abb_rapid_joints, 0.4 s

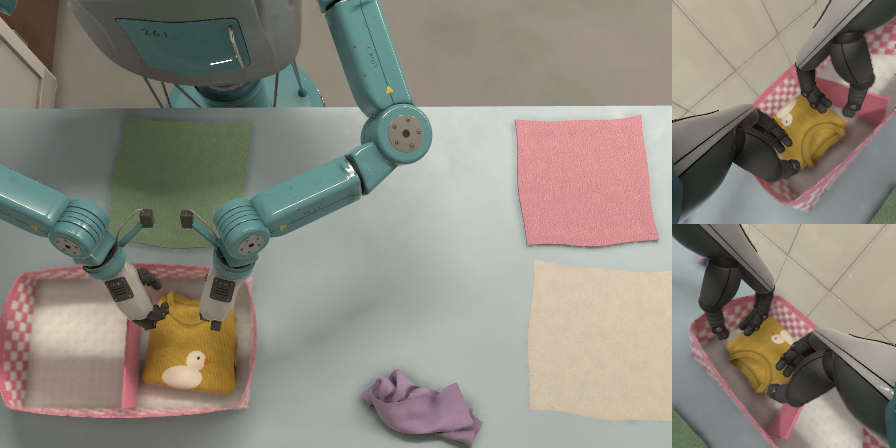R joints 101 27 -104 93 64 -51 68, 577 -48 872, -12 16 -98, 97 23 -9, 23, tips 15 28 124, 21 66 125, 4 66 125. L joints 78 27 -72 93 51 -70 55, 579 53 872, -11 -16 -98, -97 22 8, 22, tips 15 -28 124, 21 -65 125, 4 -66 125. Torso joints 242. Base. Camera 731 261 2042, -23 0 -97, 0 100 0
T_ROB_R: MoveAbsJ [101.3,27.0,-104.1,93.1,64.4,-51.5,68.4], vmax, fine, tool0;
T_ROB_R: g_MoveTo 22.8;
T_ROB_R: Set_thumb [15.0,27.8,124.0];
T_ROB_R: Set_index [21.2,65.8,124.9];
T_ROB_R: Set_middle [4.2,65.5,125.0];
T_ROB_L: MoveAbsJ [78.0,26.8,-72.1,93.5,50.5,-70.3,55.3], vmax, fine, tool0;
T_ROB_L: g_MoveTo 22.5;
T_ROB_L: Set_thumb [14.9,-28.2,124.2];
T_ROB_L: Set_index [21.1,-65.5,125.5];
T_ROB_L: Set_middle [4.1,-65.8,124.9];
Set_torso [241.5];
Set_base [0.0,0.0,0.0];

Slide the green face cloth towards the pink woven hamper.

T_ROB_R: MoveAbsJ [102.4,27.5,-103.6,93.7,66.4,-51.8,65.1], vmax, fine, tool0;
T_ROB_R: g_MoveTo 30.3;
T_ROB_R: Set_thumb [15.0,23.8,124.0];
T_ROB_R: Set_index [21.2,68.8,124.9];
T_ROB_R: Set_middle [4.2,69.5,125.0];
T_ROB_L: MoveAbsJ [79.1,27.3,-71.7,94.5,52.2,-71.5,53.6], vmax, fine, tool0;
T_ROB_L: g_MoveTo 29.9;
T_ROB_L: Set_thumb [14.9,-24.7,124.2];
T_ROB_L: Set_index [21.1,-69.0,125.5];
T_ROB_L: Set_middle [4.1,-68.8,124.9];
